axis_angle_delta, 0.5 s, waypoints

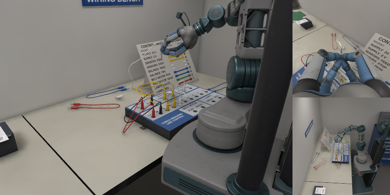R 429 -282 1097, 74 36 -57, 1 -85 -53, 4, tips 0 -14 155, 13 0 154, 0 9 153, -8 0 152. Base. Camera -93 601 1317, 53 -75 -41, -82 -58 0

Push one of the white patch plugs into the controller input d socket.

position: -8.8 -1.4 -8.0; rotation: -0.85 0.50 0.15 3.9; gripper: 0.0; thumb: 0.0 2.2 -1.4; index: -3.3 0.0 -2.6; middle: 0.0 -2.9 -2.4; ring: 2.7 0.0 -2.3
base: 0.0 0.0 0.1
